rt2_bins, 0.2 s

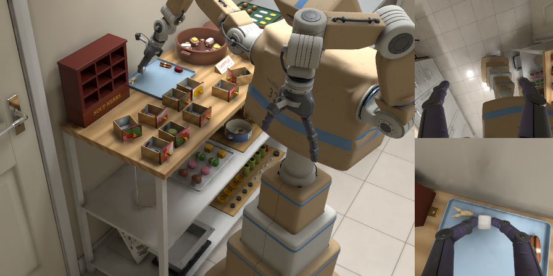R 68 -796 50, 21 -41 -89, -89 -45 0, 20, tips 0 -17 146, 0 19 146. L 364 186 418, 0 0 -100, 0 -100 0, 126, tips 0 75 146, 0 -74 147. Base. Camera 1153 721 1158, -55 -56 -62, -73 68 4

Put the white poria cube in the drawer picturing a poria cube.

0 129 131 153 128 128 128 245 128 128 128 128 128 128 128 128 128 128 128 128 0 128 128 128 128 128 128 128 128 128
